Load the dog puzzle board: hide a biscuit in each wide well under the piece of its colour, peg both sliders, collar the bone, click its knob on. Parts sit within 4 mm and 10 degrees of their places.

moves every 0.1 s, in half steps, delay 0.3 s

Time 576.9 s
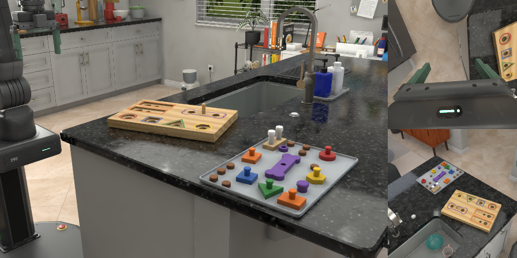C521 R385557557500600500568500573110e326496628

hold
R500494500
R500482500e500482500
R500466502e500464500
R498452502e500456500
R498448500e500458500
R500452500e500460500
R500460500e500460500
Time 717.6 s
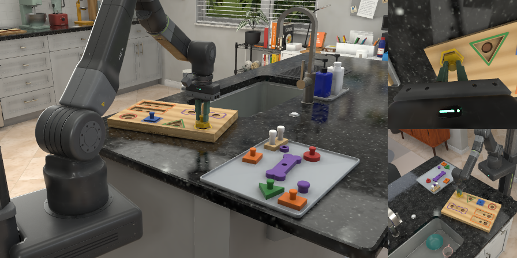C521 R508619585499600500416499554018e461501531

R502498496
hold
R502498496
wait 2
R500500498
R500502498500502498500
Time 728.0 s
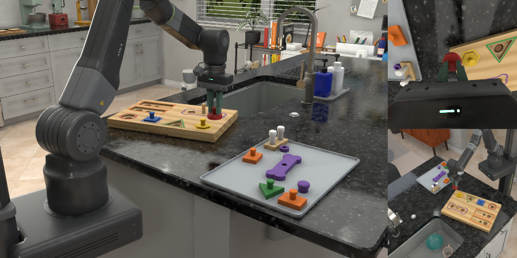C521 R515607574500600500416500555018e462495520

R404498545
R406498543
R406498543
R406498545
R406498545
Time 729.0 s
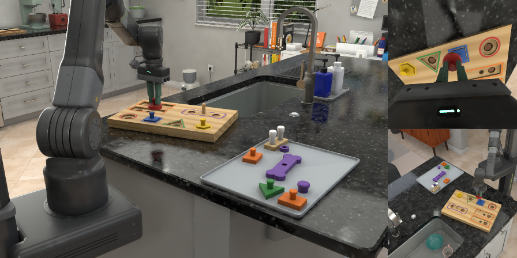C521 R463607601501600500416500555018e438495529

R436536530
R463536518
R486528505
R498516498
R500508498
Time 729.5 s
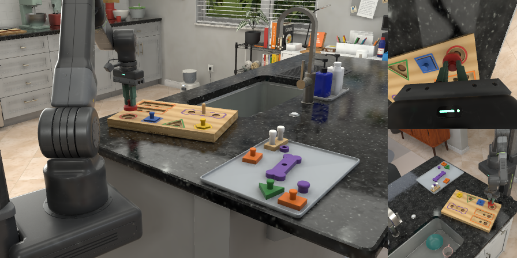C521 R440614612500600500416500555018e427501538

R500504498
hold
hold
hold
hold
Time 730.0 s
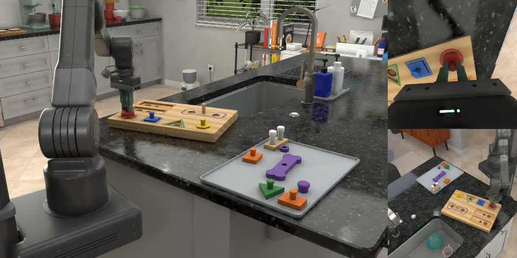C521 R438619613500600500416500555018e426503541

hold
R502498496
hold
R502498496
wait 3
R502500498
R502506498
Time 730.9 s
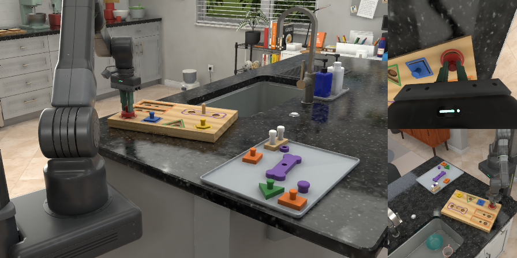C521 R439619613500600500416500555018e426503540

R500512498
R500512496
R500510496
hold
R500500498
hold
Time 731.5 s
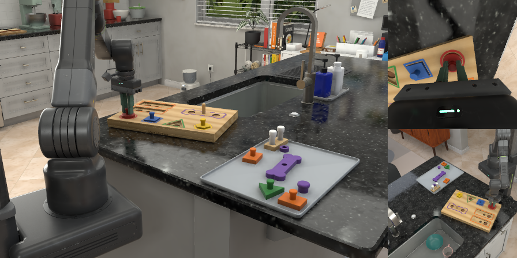C521 R439621613500600500416500555018e426504542

hold
R500498498500500500511
hold
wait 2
R500488498
R500468498
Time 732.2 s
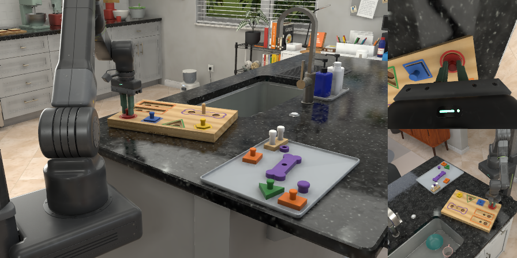C521 R439622613500600500416500555029e426504542

R505456490
R517454477500504500500
R534460458500508500505
R553470437500512500500
R566482422500516500500
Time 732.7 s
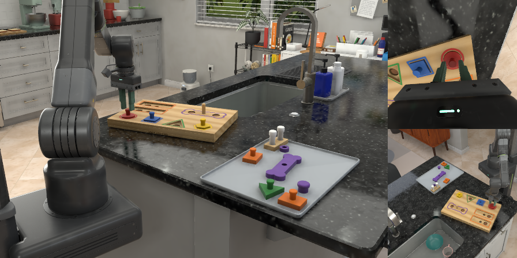C521 R439616612500600500416500555029e427502539

R572488418500516500500
R571492416500516500500
R571496416500516500500
R571498414498516500500
R571500414498516500500
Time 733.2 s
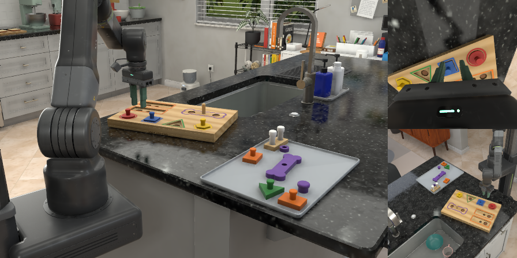C521 R454609595500600501423500564034e433492526

R571500416500516498500
R571498416500516498500
R571498416500516500500
R571498416500516500500
R571498416498516498500
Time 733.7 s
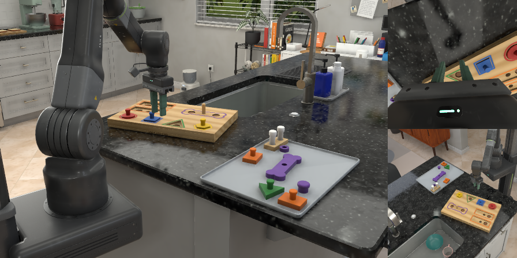C521 R473609572500600501434499575034e441487513

R571500416498516498500
R571500416500516498500
R571498416500518500500
R569498416498518500500
R571500416498516498500
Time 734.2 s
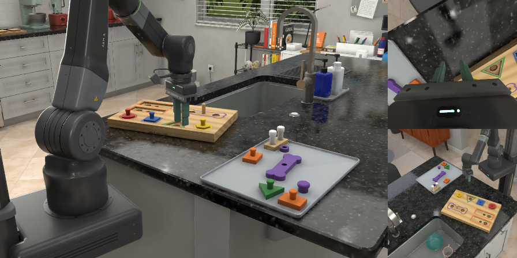C521 R493609549500600500447500585034e448484503

R571500416500516498500
R571498416500516498500
R572498418498516500500
R572500418498516500500
R574500418498516498500
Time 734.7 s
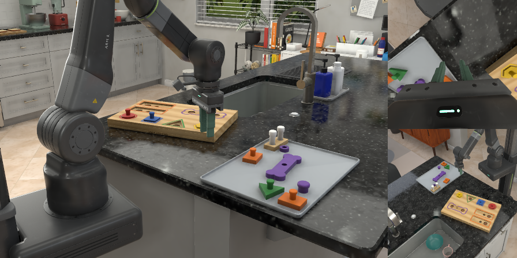C521 R512609526500600501461499592034e456483495

R571500416498516498500
R572504418500516500500
R572510418500516500500
R568520422498514498500
R560532431498514498500
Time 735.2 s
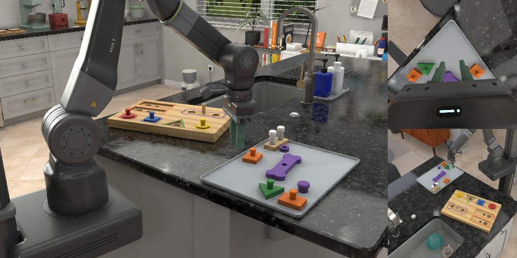C521 R532609503500600500476500597034e467486489

R543538450498510498500
R523538473500506498500
R508526492
R500510498
hold
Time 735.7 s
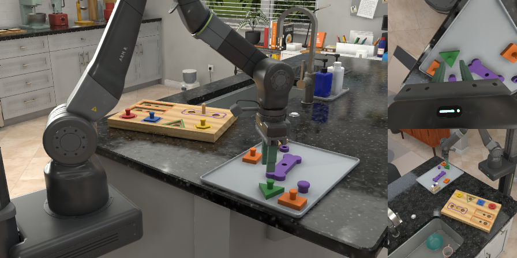C521 R549616483500600500489500599034e483492484

hold
hold
hold
R494500502
hold
hold
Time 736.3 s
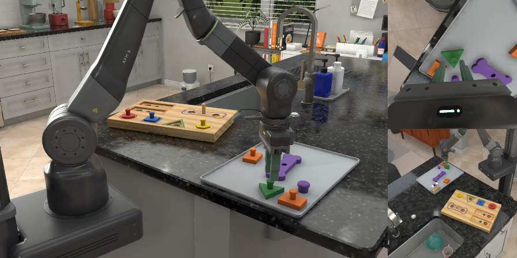C521 R550620482500600501490500599034e486494484

hold
R498504500
R498512502
R498520502
R498524500
R498522500
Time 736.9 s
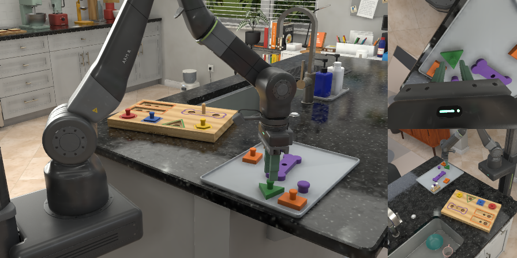C521 R550620482500600500490500599034e486494484

R498518500
R496512500
R496506498
R498502500
R498500500
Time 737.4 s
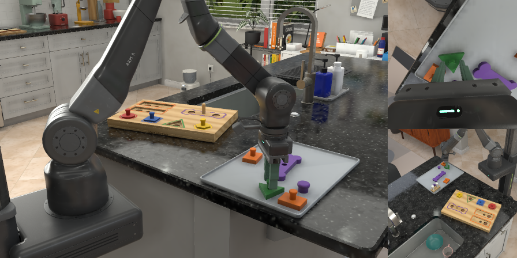C521 R550626483500600500490500599034e490497485

hold
R498498500500500500466
R498498500
hold
hold
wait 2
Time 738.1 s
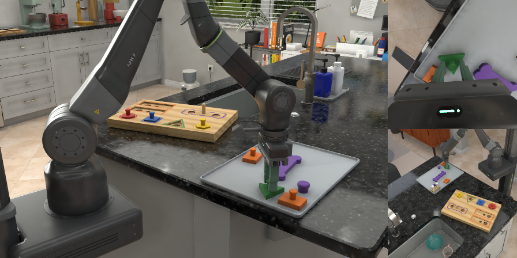C521 R550627483500600500490500599034e491497485

hold
R496492500
R496484500
R498476500
R498472498
R498476498
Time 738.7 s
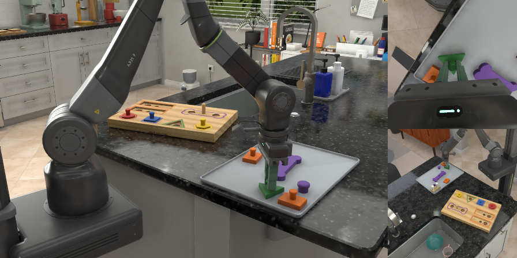C521 R550627483500600500490500599018e490497485

R498482500
hold
R498496500
hold
hold
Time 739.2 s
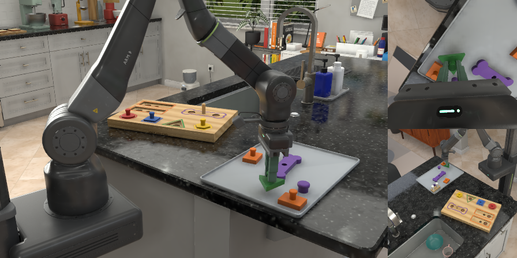C521 R550621482500600501490500599018e487494484

R494478504500498500500
R489458515500496500500
R474448537500490500500
R461448562500484500500
R450460579500478500500
R443474587500476500500
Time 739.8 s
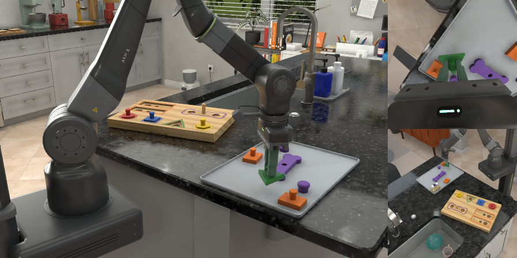C521 R549617484500600501489500599018e483492484

R443486591500474500500
R441494591500474502500
R443496593502474502500
R443498593502474500500
R443500591500476500500
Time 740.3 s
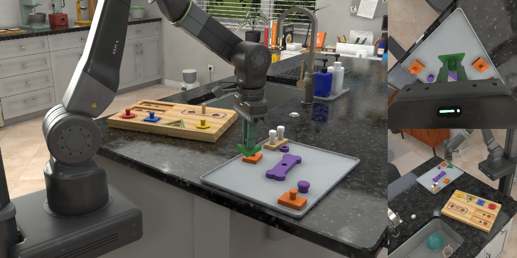C521 R536607505501600500468500595018e469486490

R443500591500476500500
R443498593502474500500
R443498593502474502500
R443500591502474502500
R443500591502474500500
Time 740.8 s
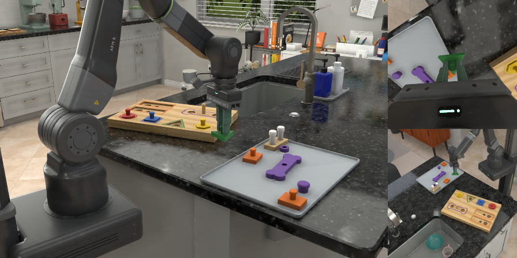C521 R521607531500600499447501585018e461486499

R443498591502474500500
R443498591500476500500
R443500591500476502500
R443504591502474502500
R445508589502474500500
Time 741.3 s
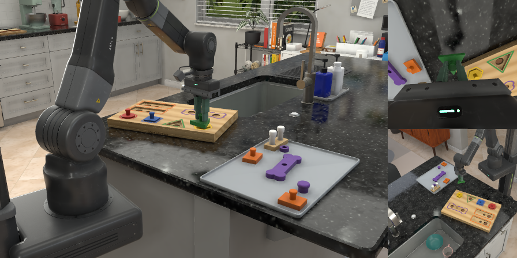C521 R505607557500600500427500568018e455487509

R447514587500476500500
R450528579500478500500
R460538564502480500500
R474536539502488502500
R489528515
